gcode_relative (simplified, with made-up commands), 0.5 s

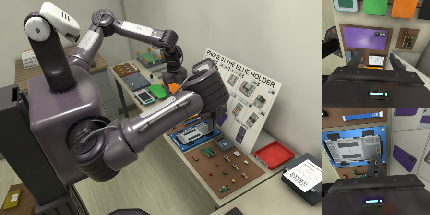R 547 -42 46, 0 0 -100, 100 0 0, 7. L 527 223 96, 0 0 -100, 100 0 0, 81. Base. Camera 75 -651 723, 31 75 -58, 88 -45 -11

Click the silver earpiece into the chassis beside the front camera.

T1 G91 G1 X8.7 Y17.3 Z-3.4 A0.0 B0.0 C0.0 S4.1
T2 G91 G1 X-0.1 Y0.2 Z0.0
